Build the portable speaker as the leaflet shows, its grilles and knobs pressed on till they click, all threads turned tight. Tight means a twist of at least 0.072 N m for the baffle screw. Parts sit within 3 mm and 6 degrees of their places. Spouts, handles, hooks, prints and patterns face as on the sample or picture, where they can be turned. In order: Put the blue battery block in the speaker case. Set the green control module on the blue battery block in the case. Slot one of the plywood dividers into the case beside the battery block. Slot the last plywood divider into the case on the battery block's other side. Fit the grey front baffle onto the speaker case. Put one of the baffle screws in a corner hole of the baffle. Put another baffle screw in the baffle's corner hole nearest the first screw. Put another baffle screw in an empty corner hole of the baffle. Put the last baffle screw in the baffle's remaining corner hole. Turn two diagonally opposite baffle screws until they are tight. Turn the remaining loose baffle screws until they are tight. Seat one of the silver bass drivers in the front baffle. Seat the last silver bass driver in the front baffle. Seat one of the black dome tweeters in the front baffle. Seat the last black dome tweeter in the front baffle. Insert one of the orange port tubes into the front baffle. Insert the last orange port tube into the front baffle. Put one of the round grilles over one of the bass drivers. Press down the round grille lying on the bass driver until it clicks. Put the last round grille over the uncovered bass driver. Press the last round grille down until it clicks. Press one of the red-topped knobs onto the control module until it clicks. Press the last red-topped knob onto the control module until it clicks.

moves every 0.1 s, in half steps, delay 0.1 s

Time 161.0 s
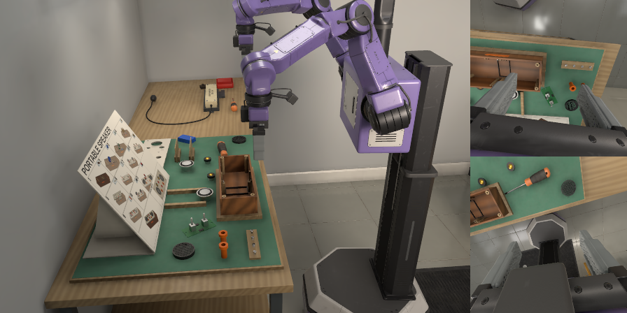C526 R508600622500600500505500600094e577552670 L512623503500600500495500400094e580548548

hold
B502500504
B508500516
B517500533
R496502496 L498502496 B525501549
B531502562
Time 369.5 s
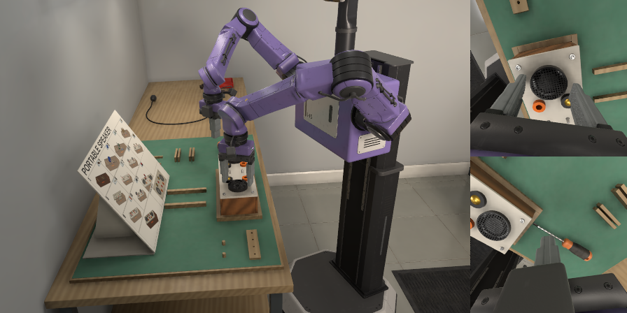C526 R478649586500600500420500560000e507564659 L497657519500600500406500533067e564567482

L500500500500500500460
L500498500500500500472
hold
hold
L500500500
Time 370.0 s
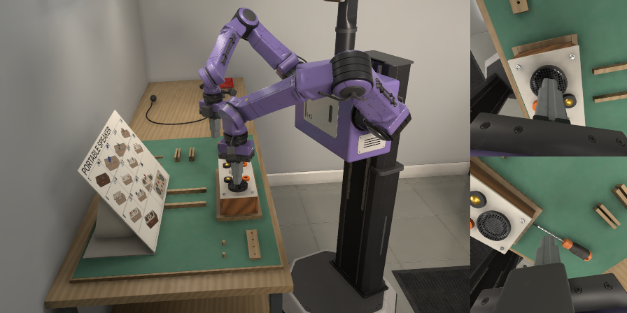C526 R478649585500600500420500560000e507564659 L497657519500600500406500533000e564567482

L500512500
L500524502
L502534502
L502536500
L502532500
L502530500
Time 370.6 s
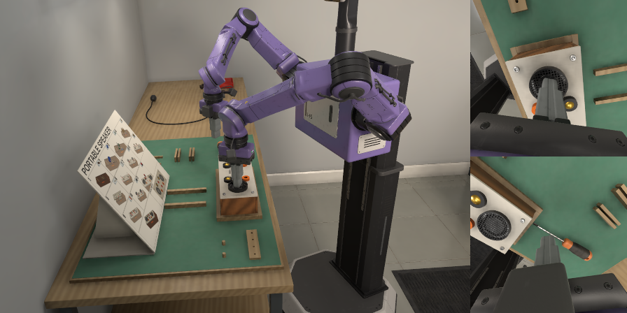C526 R479648586500600500420500560000e507564659 L497659519499600500406499533000e563568483

L502520500
L502506500
L502496500
L502486500
L502484500
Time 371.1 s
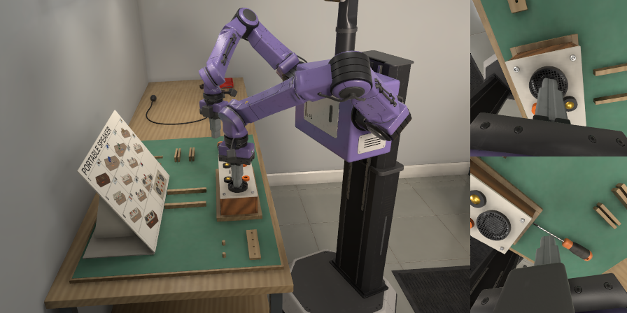C526 R478649586500600500420500560000e507564659 L497659519500600500406500533000e564568483

hold
hold
hold
hold
hold
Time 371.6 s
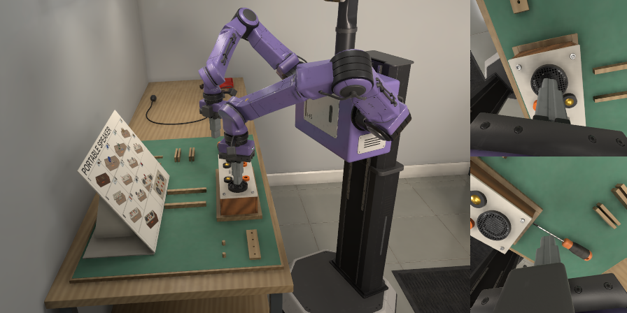C526 R478649586500600500420500560000e507564659 L497657519500600500406500533000e564567483

L507478491
L516458477
L538438443e567486459
L561436409
L585446377
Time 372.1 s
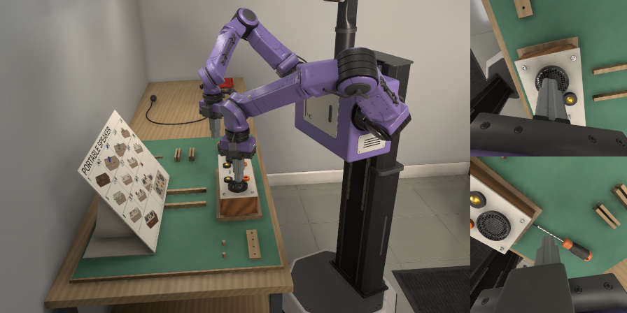C526 R478649586500600500420500560000e507564659 L500651514500600500406500533000e572565478

L598460362
L596482365
L585500381e614542435
L564516411
L544524439
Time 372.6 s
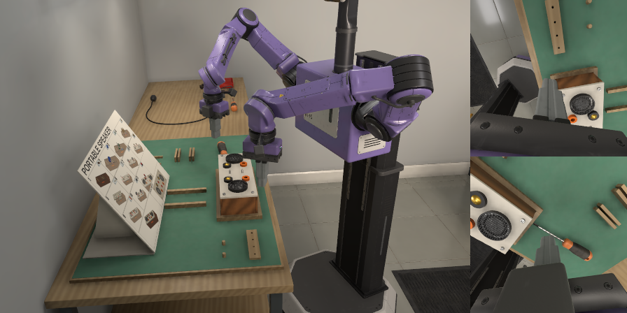C526 R478648585500600500420500560000e507564659 L517645490499600501406499533000e596570465

L526522466
hold
hold
hold
hold
